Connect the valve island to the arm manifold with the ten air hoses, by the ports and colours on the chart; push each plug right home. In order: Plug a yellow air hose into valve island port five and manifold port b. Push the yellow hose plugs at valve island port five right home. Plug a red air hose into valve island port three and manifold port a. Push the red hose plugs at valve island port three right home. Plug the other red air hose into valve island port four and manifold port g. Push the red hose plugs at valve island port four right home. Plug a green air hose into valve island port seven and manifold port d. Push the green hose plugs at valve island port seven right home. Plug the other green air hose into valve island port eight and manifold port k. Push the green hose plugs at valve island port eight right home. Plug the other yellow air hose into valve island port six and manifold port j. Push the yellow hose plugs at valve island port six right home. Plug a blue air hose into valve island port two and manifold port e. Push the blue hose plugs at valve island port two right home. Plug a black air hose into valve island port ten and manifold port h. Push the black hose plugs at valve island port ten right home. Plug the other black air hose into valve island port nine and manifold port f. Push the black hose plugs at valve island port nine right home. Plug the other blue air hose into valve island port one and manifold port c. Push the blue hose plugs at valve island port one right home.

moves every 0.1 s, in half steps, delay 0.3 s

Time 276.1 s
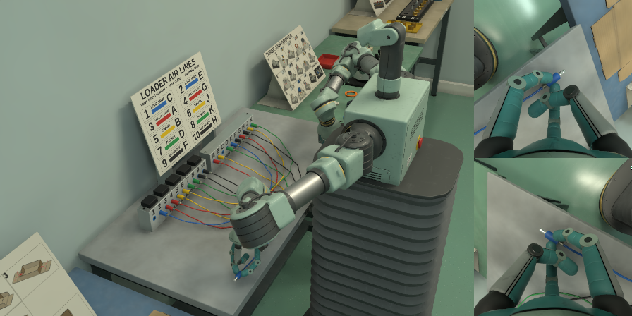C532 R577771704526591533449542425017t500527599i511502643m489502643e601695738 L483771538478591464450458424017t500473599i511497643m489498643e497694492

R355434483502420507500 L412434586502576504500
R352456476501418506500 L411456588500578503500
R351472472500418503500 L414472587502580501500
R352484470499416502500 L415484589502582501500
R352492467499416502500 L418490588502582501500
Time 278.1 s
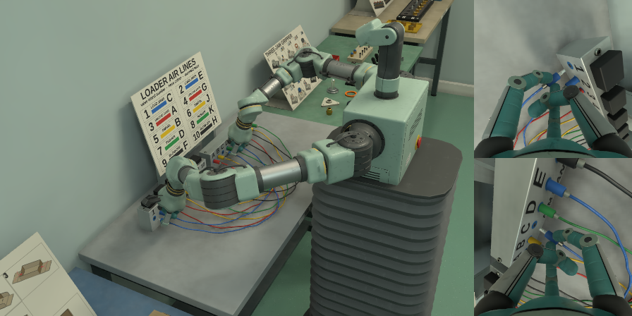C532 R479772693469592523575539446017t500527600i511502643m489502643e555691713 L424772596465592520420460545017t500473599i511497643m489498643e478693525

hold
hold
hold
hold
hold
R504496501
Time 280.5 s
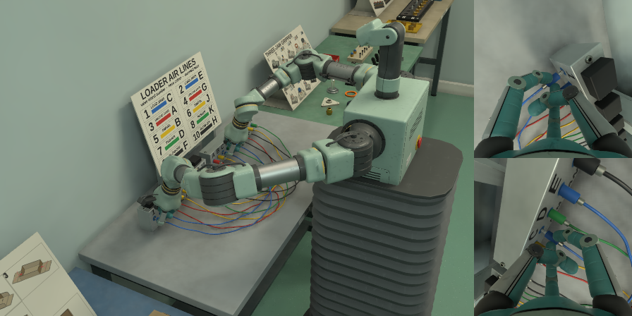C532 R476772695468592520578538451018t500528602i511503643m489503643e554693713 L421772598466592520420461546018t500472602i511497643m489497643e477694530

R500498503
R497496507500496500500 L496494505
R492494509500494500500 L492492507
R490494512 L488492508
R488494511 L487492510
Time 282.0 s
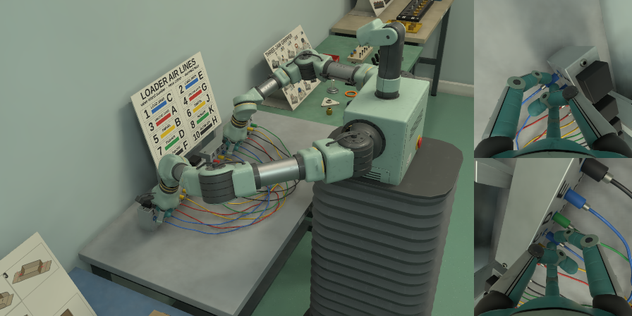C532 R474772696468593519580538453018t500528602i511504643m488504643e554694713 L419772599466592519420461546018t500472601i511495643m489496644e476694532

Lt500500501i503497499m496497499
Li508495499m492495499
Lt500500499
Li509495499m491495499
Li504497502m497497502
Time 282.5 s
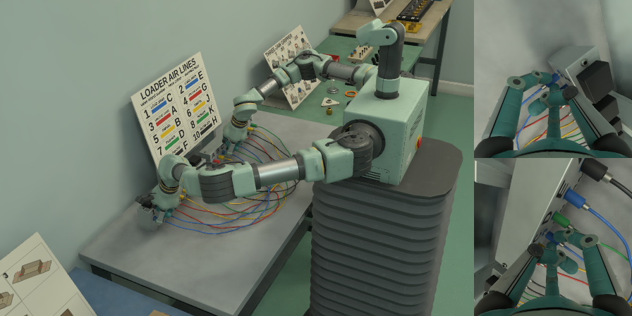C532 R475772696468593519580538453018t500528602i511504643m488503643e554693713 L419772599466592519420461546021t500472602i513494642m487495642e476694532

Li500499504m500498504
Li497501503m508501502
Lt500500501i497501502m510502501
Lm508501502
Li499500501m500500502
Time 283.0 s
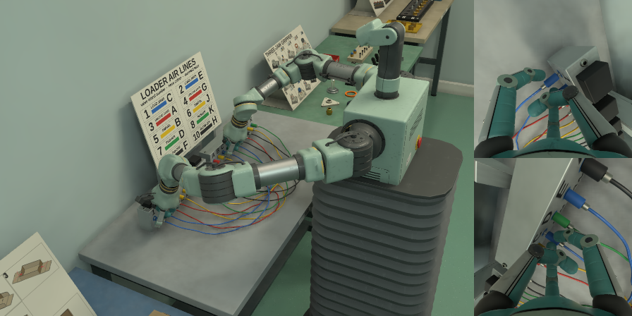C532 R475772696468593519580538453018t500528602i511504643m488503643e554693713 L419772598466592519420461546032t500472601i520490645m481491645e476694531

Lt500500501m494498502
Lm490498501
Li499500500m494498500
Lm499500499
hold
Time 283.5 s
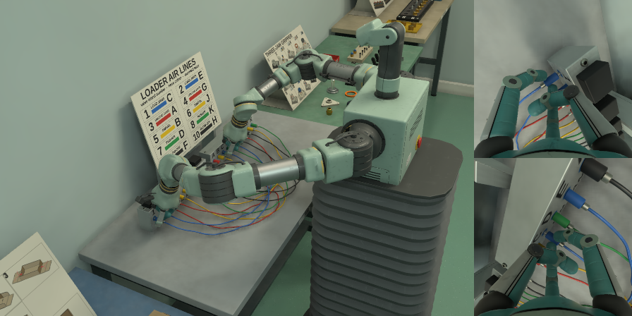C532 R475772696468593519580538453018t500528602i511504643m488503643e554693713 L419772598466592519420462546029t500472602i517491646m483491647e476694532

Rt500500501i504503499m496503499 Lm502500499
Rt500500499i508505498m492505498 Lm501500500
hold
Ri509505499m490506499
Ri504503504m497503504
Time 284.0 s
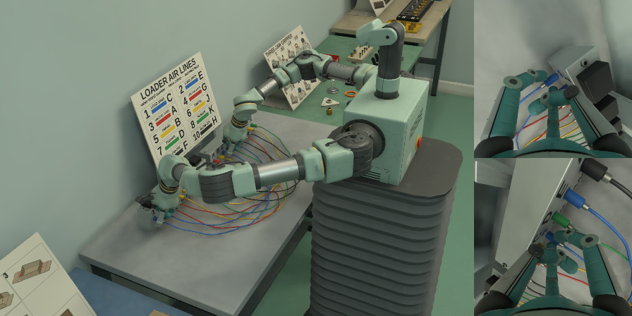C532 R475772696467593519580538453019t500528602i511504642m487504642e554693713 L419772598466592519420462546028t500472603i517491646m483491646e476694531

Ri499501504m502501504
Rt500500501i495499503m510498502
Rt500500502i491498502m511499502
Ri497500502m506499502 Li500500501
Ri501501502m499501503
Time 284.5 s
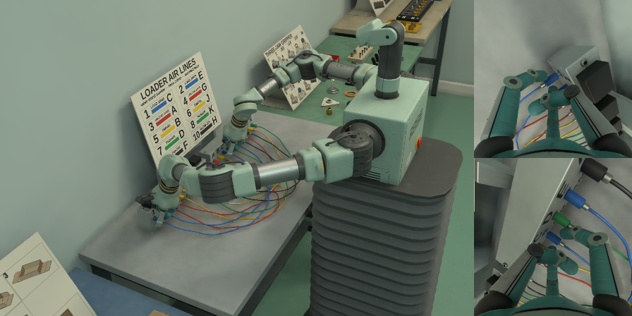C532 R475772696468593519580538453029t500528601i518509644m482509644e554693713 L419772598466592519420461546028t500472602i517491646m483491646e476694531

Ri504501501m494501502
Ri505501501m490501502
Ri502500500m494501500
Rm498500499
Rm500500498
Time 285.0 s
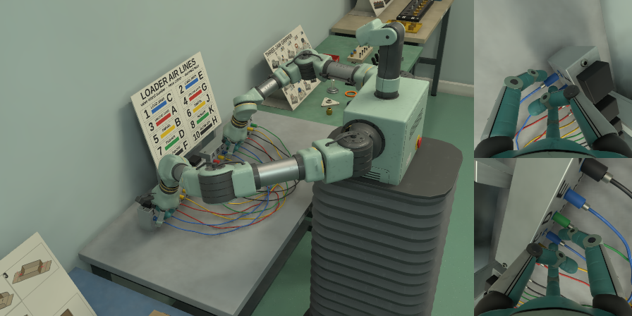C532 R474772696468593519580538453028t500528603i517510646m483509647e554693713 L419772598466592519420462546028t500472602i517491647m483491646e476694531

Ri500501500m501501498
R507498498500498500500m502501499 L507498498
R511498496i499500500 L512498494498500499500
R518498494498496499500m500500501 L518498491
R520498491 L522498489498498496500
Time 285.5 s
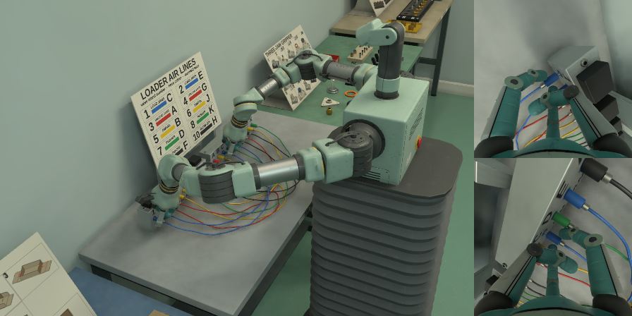C532 R474772696468593519580538453029t500528603i517510646m483509645e554693713 L419772599466592519420462546028t500472603i517491647m483491646e476694531

R519498492m500499501 L519498492
R515498494498498499500 L515498494
L510498498498500499500
hold
R503498500
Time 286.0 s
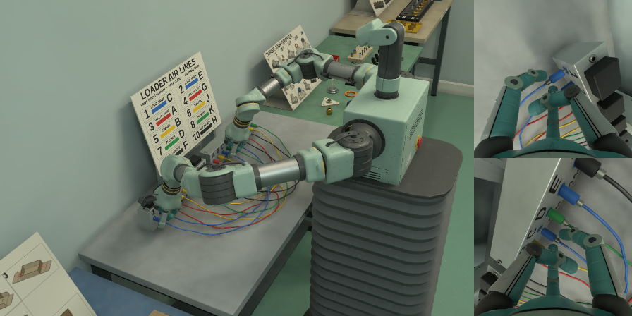C532 R477772695468593518581537454028t500528603i516510646m483510646e555693714 L422772597468593518419463546028t500472603i517491647m483491646e477694530

hold
hold
Li485508494m515508494
Li482510490m518510490
Li482510489m517510489
Li483509488m517509488
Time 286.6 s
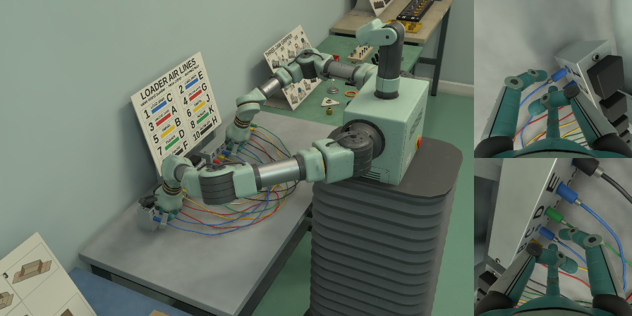C532 R477773694468593518581536455028t500528603i516510646m484509646e556693714 L422773597468593517419464546025t500472602i515492646m485492646e477694530

Li482507488m517507488
hold
Lt500500499i483505489
Lt500500498
hold
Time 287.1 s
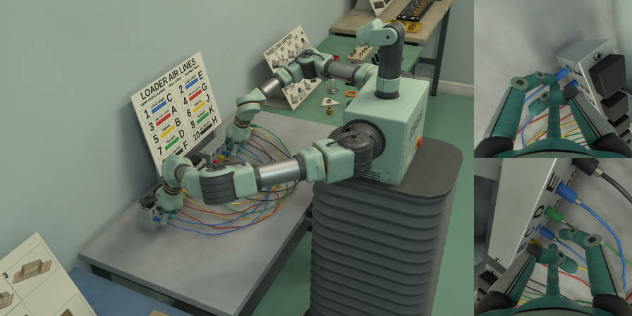C532 R478773694468593518581536455028t500528603i516510646m484509646e556693714 L423773596469593517419464546014t500472602i508499642m492499642e477694529

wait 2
Ri491495501m509495501
Ri483490490m518490490
Ri482490490
Ri483490488m517490488
Ri482493488m518493488
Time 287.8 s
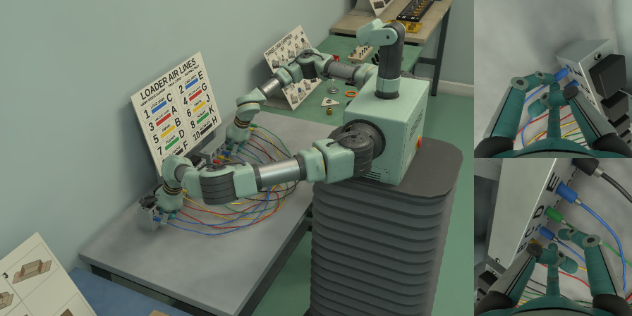C532 R478773694468593518581536455018t500528603i510506646m490506646e556693714 L423773596469593517419464546014t500472600i508499642m492499642e477694530

Ri482494488m518494488
hold
Rt500500498m518496488
hold
hold
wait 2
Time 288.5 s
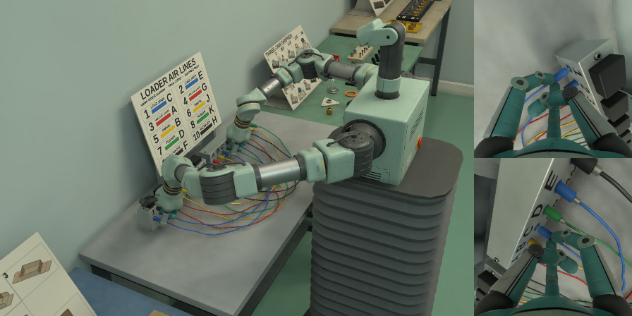C532 R478773694469593517581536454013t500528601i508501643m492501643e556693714 L423773596469593517419464546014t500472600i508499642m492499642e477694530

R495494506 L492494507
R487494510 L487492510
R481492513 L481490513
R477490515 L477488515
R473490517 L475488518
R471490520 L471488520
R471492520 L472490519
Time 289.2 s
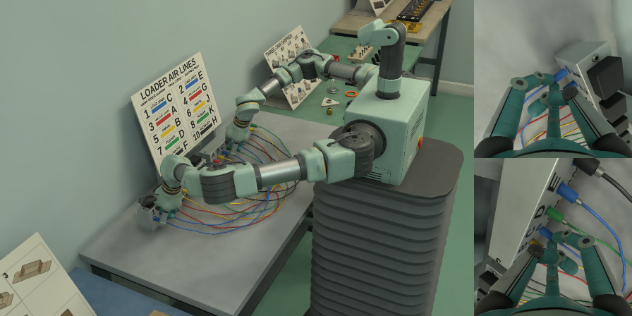C532 R477772694469593517582536454014t500528601i508503643m492503643e555693714 L422772597469594517419465546014t500472601i508497642m492497642e477694531

R475492518 L475490518
R476492517 L477490515t500500501
R481494513t500500501 Lt500500502
R495498506t500500502 L495496506
R510504498 L510502498
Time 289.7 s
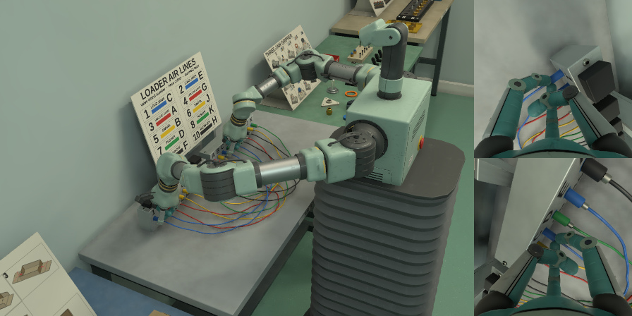C532 R475771696470594517582535454019t500528601i508510644m492510644e553694712 L420771598470594516418466546019t500472601i508491644m491491644e476694535

R518506494 L518504494
R519506492 L519504492t500500499i483512488
L515500494
R511500499
hold
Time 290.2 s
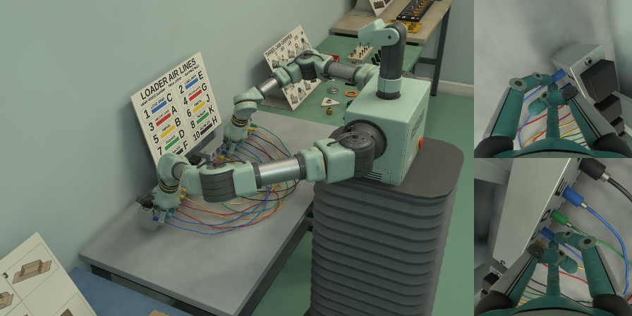C532 R476772695469593517582536454014t500528603i508503643m492503643e555694713 L421772597469594517419465546014t500472602i508497643m492497642e476694532

hold
hold
hold
hold
hold
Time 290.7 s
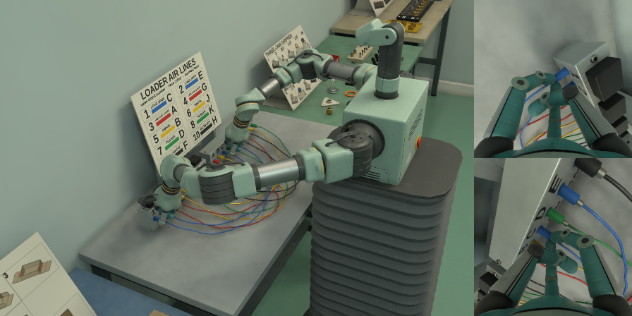C532 R477773695468593518581536455013t500528603i508500642m491500642e555693714 L422773597468593517419464546013t500472601i508500642m491501642e477694530

R506494499
hold
hold
hold
Lt500500499i509495499m491495499
hold
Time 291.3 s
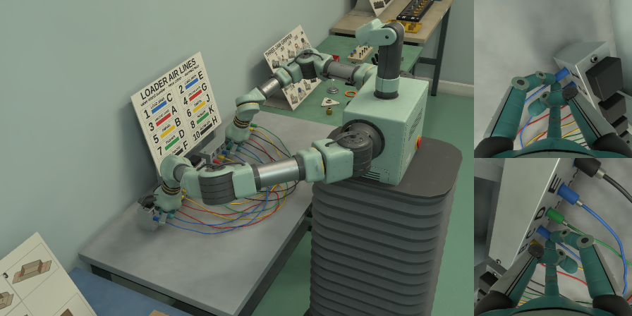C532 R477773695468593518581536455013t500528603i508499642m492500642e556693714 L422773597468593517419464546013t500472601i508500642m491501642e477694530

Lt500500501
Li510493503m490493503
Li504495505m496495505
Li501496504m500496504
Li498498503m503498503
Lt500500499m503499502
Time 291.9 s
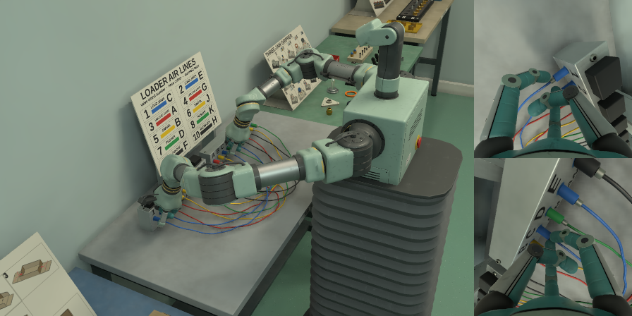C532 R477773695468593518581536455013t500528603i508499642m492499642e556693714 L422772597468593517419464546028t500472602i518494642m481494642e477694530

Lt500500498
Li499500501
hold
Lt500500501
hold
Lt500500502
